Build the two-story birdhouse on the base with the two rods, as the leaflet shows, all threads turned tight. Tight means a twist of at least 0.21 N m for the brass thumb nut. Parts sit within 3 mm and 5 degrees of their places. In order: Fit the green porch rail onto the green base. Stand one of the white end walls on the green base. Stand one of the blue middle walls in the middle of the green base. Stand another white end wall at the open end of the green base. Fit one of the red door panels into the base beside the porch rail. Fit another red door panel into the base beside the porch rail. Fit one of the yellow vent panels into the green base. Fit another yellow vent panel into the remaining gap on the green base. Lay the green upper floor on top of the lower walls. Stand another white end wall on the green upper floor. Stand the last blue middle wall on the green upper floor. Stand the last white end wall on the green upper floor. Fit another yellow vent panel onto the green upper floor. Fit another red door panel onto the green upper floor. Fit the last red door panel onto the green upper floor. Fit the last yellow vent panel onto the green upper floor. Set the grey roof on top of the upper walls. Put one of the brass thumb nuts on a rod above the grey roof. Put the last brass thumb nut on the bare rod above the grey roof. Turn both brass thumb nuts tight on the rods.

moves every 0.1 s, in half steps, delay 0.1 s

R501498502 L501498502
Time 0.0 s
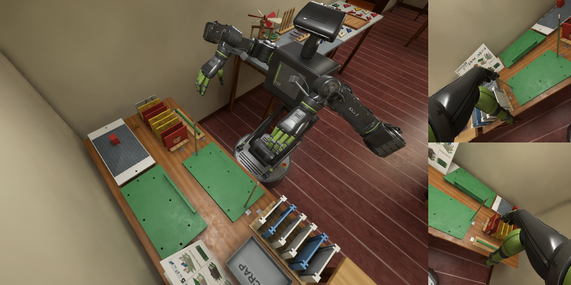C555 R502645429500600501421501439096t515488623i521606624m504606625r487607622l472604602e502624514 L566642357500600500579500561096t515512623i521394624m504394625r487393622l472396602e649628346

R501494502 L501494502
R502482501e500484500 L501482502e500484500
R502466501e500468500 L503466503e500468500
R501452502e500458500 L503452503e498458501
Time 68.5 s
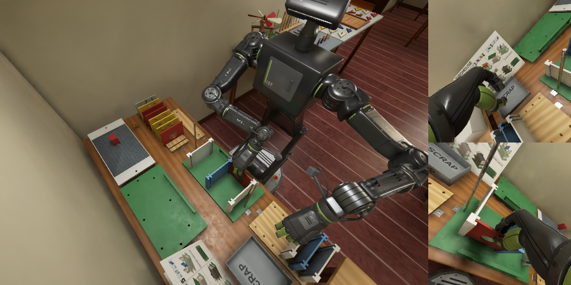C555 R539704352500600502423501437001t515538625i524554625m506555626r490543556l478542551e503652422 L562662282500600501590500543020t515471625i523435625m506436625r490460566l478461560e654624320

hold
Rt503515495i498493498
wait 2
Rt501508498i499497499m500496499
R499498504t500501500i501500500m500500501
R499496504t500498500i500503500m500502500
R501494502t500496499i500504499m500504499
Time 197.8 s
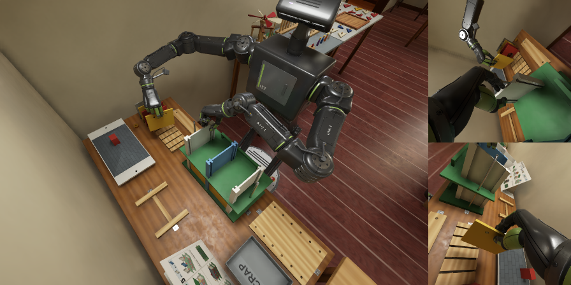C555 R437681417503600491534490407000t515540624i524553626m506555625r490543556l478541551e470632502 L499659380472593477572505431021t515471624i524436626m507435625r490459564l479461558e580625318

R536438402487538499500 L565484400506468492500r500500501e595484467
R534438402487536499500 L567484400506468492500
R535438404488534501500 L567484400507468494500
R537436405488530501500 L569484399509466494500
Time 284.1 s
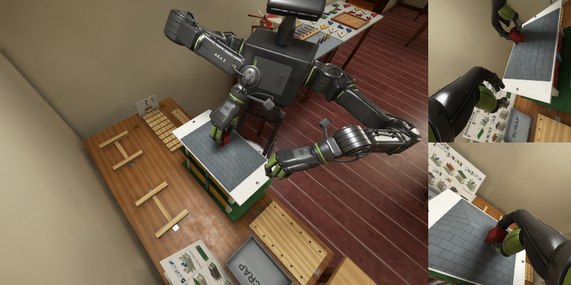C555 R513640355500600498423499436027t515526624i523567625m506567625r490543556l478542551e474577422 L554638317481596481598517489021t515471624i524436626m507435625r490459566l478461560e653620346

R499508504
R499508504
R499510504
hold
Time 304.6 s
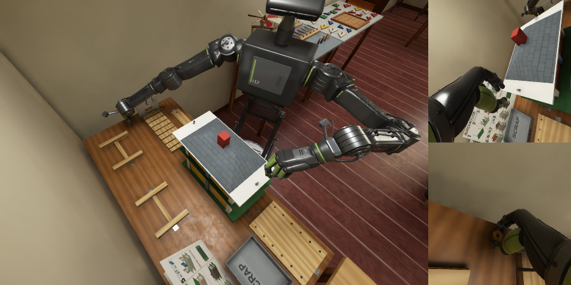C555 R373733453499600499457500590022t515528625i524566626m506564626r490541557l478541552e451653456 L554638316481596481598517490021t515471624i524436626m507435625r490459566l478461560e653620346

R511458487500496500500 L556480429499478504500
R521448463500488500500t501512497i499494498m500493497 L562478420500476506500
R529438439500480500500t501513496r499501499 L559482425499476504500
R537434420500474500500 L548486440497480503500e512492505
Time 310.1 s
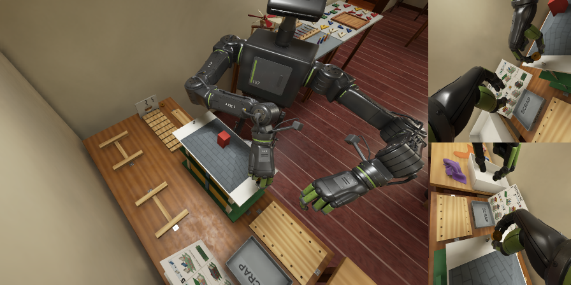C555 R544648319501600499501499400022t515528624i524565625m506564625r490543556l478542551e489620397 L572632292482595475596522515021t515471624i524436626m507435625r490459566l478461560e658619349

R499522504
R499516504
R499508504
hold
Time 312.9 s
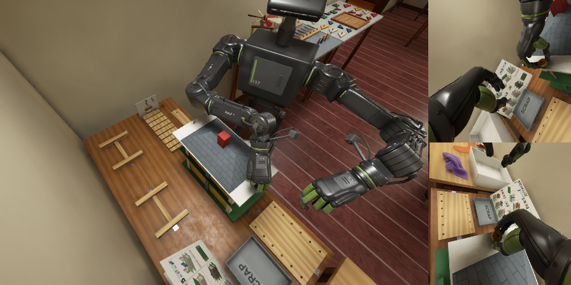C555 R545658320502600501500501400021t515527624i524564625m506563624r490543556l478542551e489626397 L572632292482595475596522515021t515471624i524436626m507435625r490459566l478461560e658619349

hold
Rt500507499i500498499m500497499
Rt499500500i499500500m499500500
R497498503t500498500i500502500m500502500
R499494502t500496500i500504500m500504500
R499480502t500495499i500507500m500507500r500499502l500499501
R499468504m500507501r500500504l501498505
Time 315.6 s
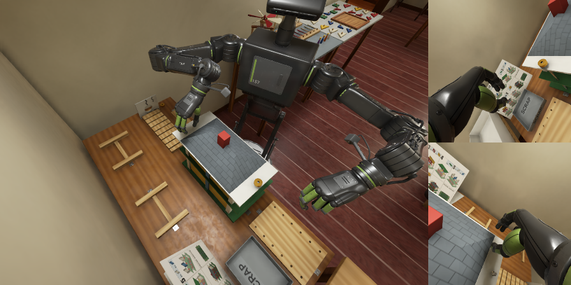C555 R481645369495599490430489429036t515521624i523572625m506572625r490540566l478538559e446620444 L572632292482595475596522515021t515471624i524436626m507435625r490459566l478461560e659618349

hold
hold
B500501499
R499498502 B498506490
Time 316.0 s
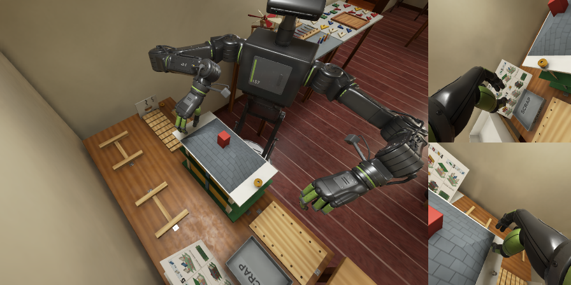C555 R481646369496599491430490429036t515521624i523572625m506572625r490540566l478538559e446620444 L572632292482595475596522515021t515471624i524436626m507435625r490459566l478461560e659619349

B495517473
B492528455
B490536443
B489538439
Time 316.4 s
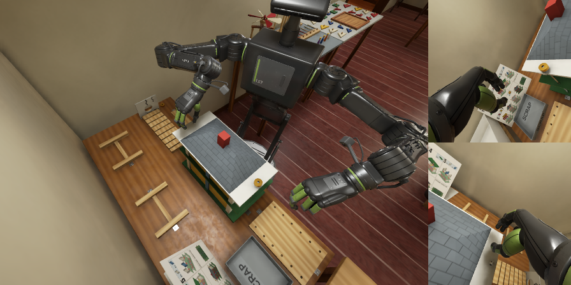C555 R481646377495599491423490437036t515521624i523572625m506572625r490540566l478538559e453620452 L563632292480595477597522506021t515471624i524436626m507435625r490459566l478461560e658619341

B490537442
B492531451
B494520467
B498509485
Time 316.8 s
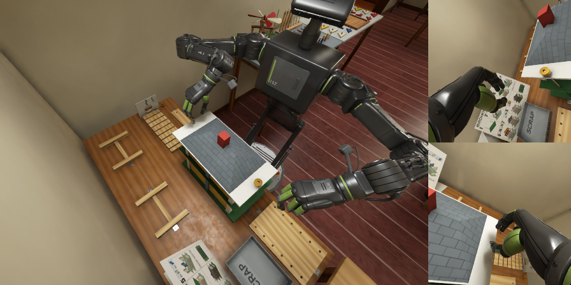C555 R487645388493599492414490450036t515521624i523572625m506572625r490540566l478538559e470620469 L555632290476595481597523490021t515471624i524436626m507435625r490459566l478461560e653619324

hold
hold
hold
hold
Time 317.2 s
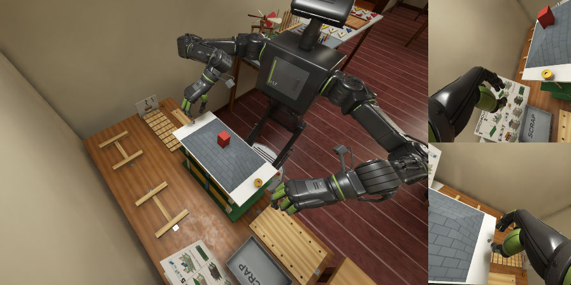C555 R485646390494599492413490451036t515521624i523572625m506572625r490540566l478538559e473621472 L551632291476595481597522488021t515471624i524436626m507435625r490459566l478461560e651618322

hold
hold
hold
hold
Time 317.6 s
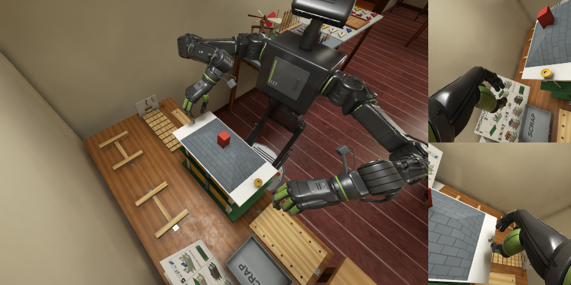C555 R486646390493599492414490451036t515521624i523572625m506572625r490540566l478538559e473620471 L553632291476595481597522489021t515471624i524436626m507435625r490459566l478461560e652619322

R491508515500506500500t500495500i500505500m500505500
R484520527502514499500
R473538548502526499500
R462556568502536499500
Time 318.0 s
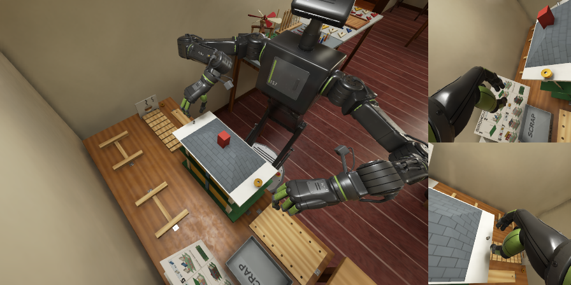C555 R484649393493600493410491457044t515517624i523577625m506576625r490540566l478538559e473621473 L553632291476595481597522489021t515471624i524436626m507435625r490459566l478461560e652619322

R453568581502540499500
R450574584502542499500
R450576584502542499500
R452578583504542499500e512514561
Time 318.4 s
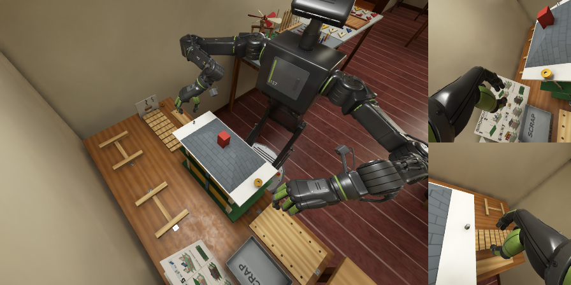C555 R473665410492600497401492486045t515517624i523577625m506577625r490540566l478538559e474628485 L553632291476595481597522489021t515471624i524436626m507435625r490459566l478461560e652619322

R455578582504544499500
R460580583503544497500
R466582583501546498500
R470582584501548498500
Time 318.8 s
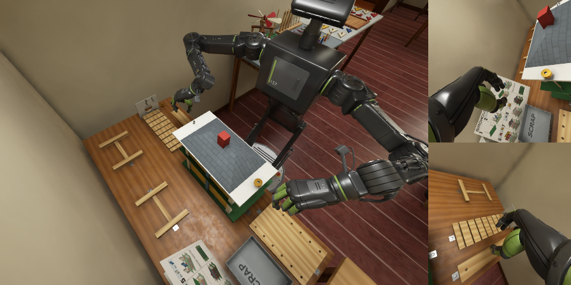C555 R464683429494600502402494519046t515517624i523577625m506577625r490540566l478538559e477631498 L553632291476595481597522489021t515471624i524436626m507435625r490459566l478461560e652619322

R471580586501548498500
R467576587501548496500
R459570589499544496500
R452564591499538498500
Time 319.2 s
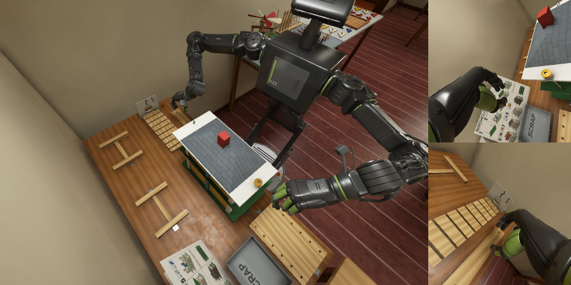C555 R457700447498600504415496553046t515517624i523577625m506577625r490540566l478538559e481634506 L553632291476595481597522489021t515471624i524436626m507435625r490459566l478461560e652619322

R443554589498532499500
R435546590498526499500
R426538590498520499500
R422532587496514501500
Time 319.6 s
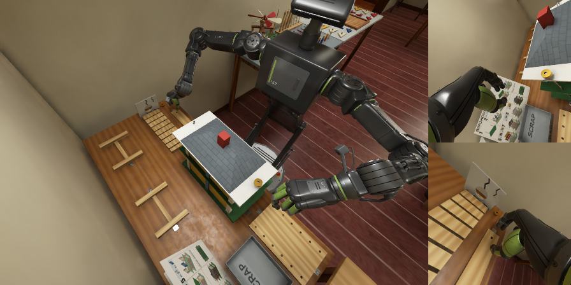C555 R444713467500600503429498570046t515517624i523577625m506577625r490540566l478538559e484633514 L552632291476595481597522489021t515471624i524436626m507435625r490459566l478461560e652619322

R420526581496510501500
R424522574496508501500
R437516560e497498497
R452512546499502502500
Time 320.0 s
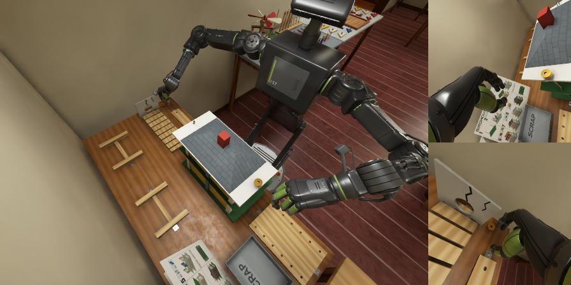C555 R428718482500600500434500576046t515516624i523577625m506577625r490540566l478538559e486631517 L552632291476595481597522489021t515471624i524436626m507435625r490459566l478461560e652619322

R468506527499502502500
R483506515
R494502508
R499500504
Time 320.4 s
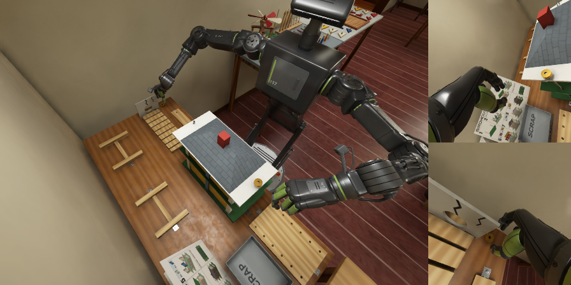C555 R420721490500600499435501576046t515517624i523577625m506577625r490540566l478539559e486632516 L552632291476595481597522489021t515471624i524436626m507435625r490459566l478461560e652619322

hold
hold
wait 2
R504498499
R505498497
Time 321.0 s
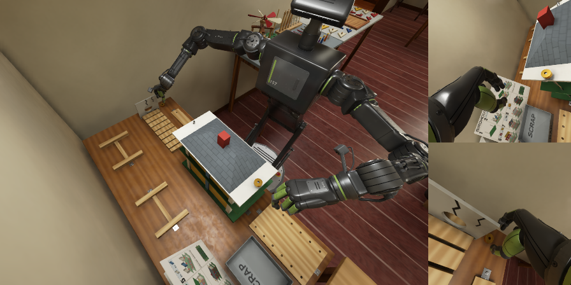C555 R420721490499600499435500576046t515517624i523577625m506577625r490540566l478539559e485632516 L552632291476595481597522489021t515471624i524436626m507435625r490459566l478461560e652619322

hold
R501496498
hold
hold
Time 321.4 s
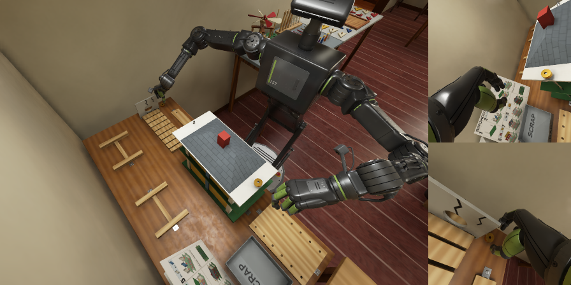C555 R420721489499600499435500576046t515517624i523577625m506577625r490540566l478539559e485632516 L552632291476595481597522489021t515471624i524436626m507435625r490459566l478461560e652619322

R501510502
R499524504
R501536504
R501540502
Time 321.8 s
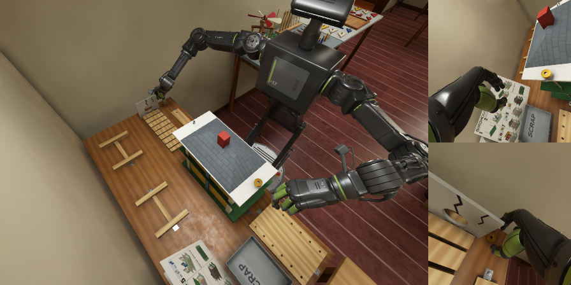C555 R420725490499600499435500576046t515517624i523577625m506577625r490540566l478539559e485633515 L552632291476595481597522489021t515471624i524436626m507435625r490459566l478461560e652619322

R501540502
R500534500
R502520501
R502506499
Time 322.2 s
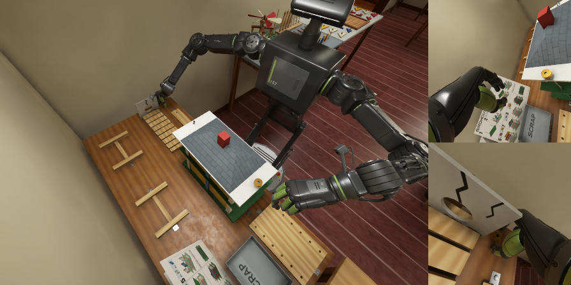C555 R420734490500600499435500576046t515516624i523577625m506577625r490540566l478538559e484638511 L552632291476595481597522489021t515471624i524436626m507435625r490459566l478461560e652619322

R502500499500500500500
R502498499
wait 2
Rt500506500i500496500m500495500
hold
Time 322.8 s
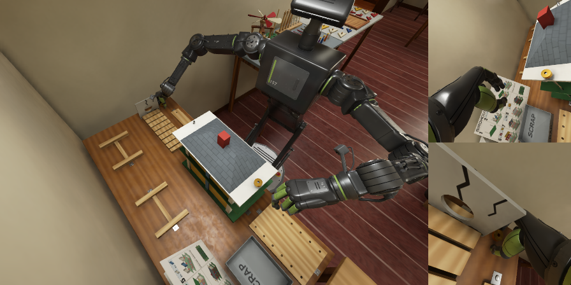C555 R420734490500600499435500576046t515517624i523577625m506577625r490540566l478539559e484639511 L552632291476595481597522489021t515471624i524436626m507435625r490459566l478461560e652619322

Rt500506500m500495500
Rt500504500i500497500m500495500
Rt500504500i500497500m500495500
Rt500504500i500497500m500495500
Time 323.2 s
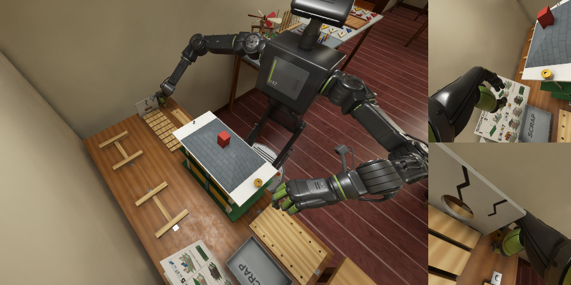C555 R420734490500600499435500576032t515524624i523572625m506570625r490540566l478538559e484639511 L552632291476595481597522489021t515471624i524436626m507435625r490459566l478461560e652619322

Rt500504500i500497501m500495500
Rt500504500i500497501m500495500
Rt500499500i500496500m499500500
Ri500494500m500501500
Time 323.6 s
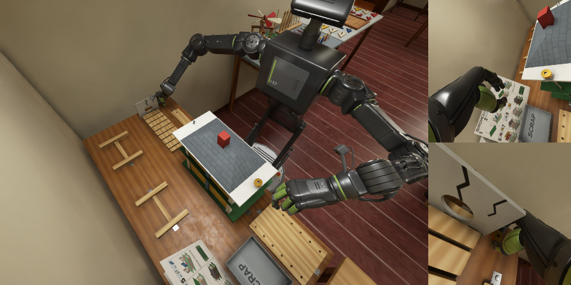C555 R420734490500600499435500576026t515526625i523568626m506566626r490540566l478539559e484639511 L552632291476595481597522489021t515471624i524436626m507435625r490459566l478461560e652619322

Ri500494500
Ri500497500
Rt500507499i500499499m500497499r500500499
Rt501513497i500498498m500495498r500500497l501501498
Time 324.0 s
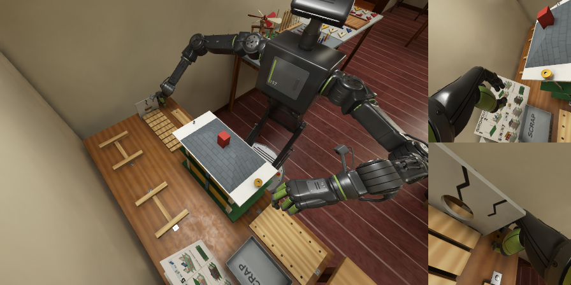C555 R420734490500600499435500576026t515524625i523564626m506567626r490540566l478539559e484639511 L552632291476595481597522489021t515471624i524436626m507435625r490459566l478461560e652619322

Rt501516496i499495498m500493497l501501497
Rt501512497m500494498r500500497
Rt501509498r500500497l501501498
Rt501507499i499495499m500496499r500500497l501501498
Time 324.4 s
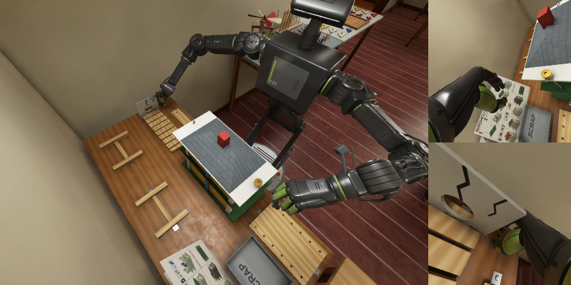C555 R420734490500600499435500576022t515528624i524565625m507565625r490540563l479539557e484639511 L552632291476595481597522489021t515471624i524436626m507435625r490459566l478461560e652619322

Rr500500497l500500498
Rt501508498r500500497l500500498
Rt501509498l500500498
R502490501r500501497l500501498
